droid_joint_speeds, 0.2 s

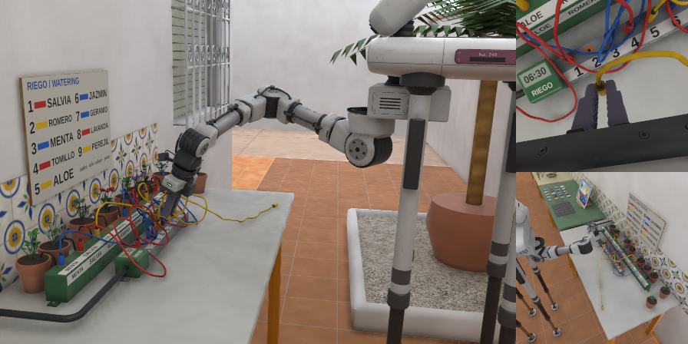R joints 25 107 -101 106 80 -73 88, 762 211 140, 38 -3 -92, -7 -100 1, 12. Torso joints 652. Base. Camera 89 1435 592, 31 -92 -23, -95 -32 2

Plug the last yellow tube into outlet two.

[0.05, 0.00, -0.23, 0.09, -0.66, 0.47, -0.14, 1.00, -0.002, 0.000, 0.000, 0.00]
